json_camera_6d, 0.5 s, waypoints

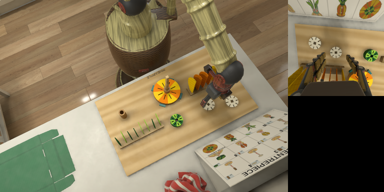R 297 14 965, 8 33 94, -83 54 -12, 76. Camera 1028, -8 -33 -94
{"arm": {"position": [0.297, 0.014, 0.965], "rotation": [0.551, 0.773, -0.315, -0.831, 0.543, -0.120], "gripper": 0.076}}

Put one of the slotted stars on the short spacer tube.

{"arm": {"position": [0.303, 0.034, 1.023], "rotation": [0.550, 0.767, -0.330, -0.831, 0.544, -0.119], "gripper": 0.076}}
